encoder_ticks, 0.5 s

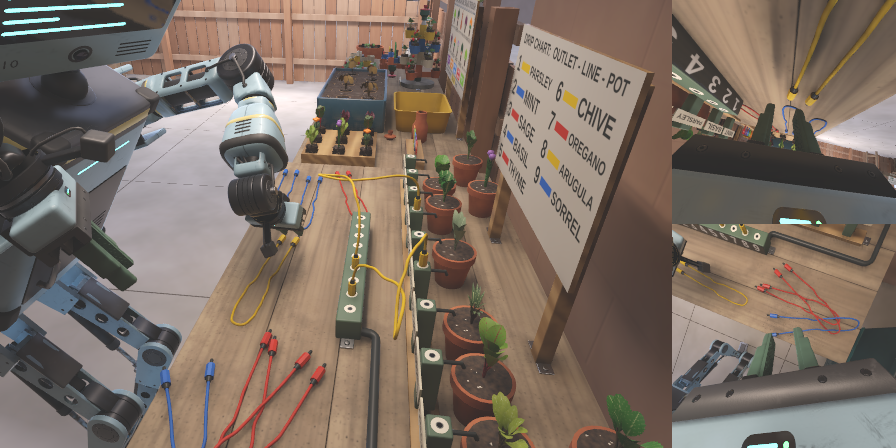R joints 126 84 -57 128 108 -92 14, 403 -344 1066, 38 25 -89, 55 -83 1, 27. L joints 142 -1 -124 92 95 -97 -15, 506 105 861, 19 66 -73, -98 19 -9, 27. Torso joints 340. Base. Camera 691 -724 1370, -9 86 -50, 99 11 2
3483,3006,1399,3500,3272,997,2210,27,3663,2039,634,3098,3130,948,1882,27,340,0,0,2048

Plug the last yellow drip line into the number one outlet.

3483,3006,1400,3500,3272,998,2210,27,3647,2031,624,3088,3137,929,1836,27,340,0,0,2048
